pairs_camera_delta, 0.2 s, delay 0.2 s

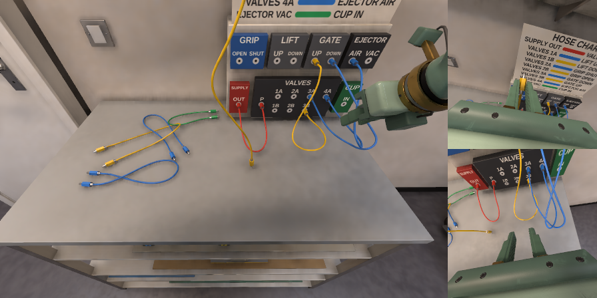R 275 -62 390, -5 16 99, 100 -7 7, 28. L 54 -352 228, -1 -48 88, 100 -1 0, 13. Base. Head 0 46. Camera 1287, 0 -69 -72

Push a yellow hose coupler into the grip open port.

R: position x=+0 y=+0 z=+0 | L: position x=+0 y=+0 z=+0 rotation rx=-0.1 ry=+0.0 rz=+0.0 grip=-13 | base forward=+0 left=+0 turn_left=+0.0 | head pan=+0.0 tilt=-0.1
